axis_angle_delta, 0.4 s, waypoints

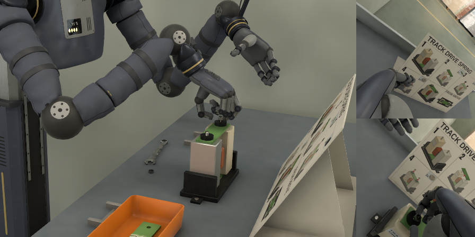R 545 -8 143, 1 0 -100, 95 33 1, 10, tips 18 30 107, 18 66 108, 7 43 74, -10 40 66, -22 39 59. L 577 127 264, 27 -91 -33, -80 -40 44, 96, tips 15 12 123, 21 -106 124, 4 -106 125, -13 -107 122, -28 -104 102. Base. Camera 1102 -1196 585, -46 83 -32, 87 50 3

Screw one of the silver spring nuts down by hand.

right position: 2.1 -0.2 -0.1; rotation: -0.08 0.57 -0.82 0.3; gripper: 0.8; thumb: 0.0 0.0 0.0; index: 0.0 -0.3 -0.1; middle: 0.0 0.0 0.0; ring: 0.0 0.0 0.0; little: 0.0 0.0 0.0
left position: 0.0 -0.2 0.0; rotation: 0.99 -0.16 0.04 0.1
base: 0.0 0.0 -0.1
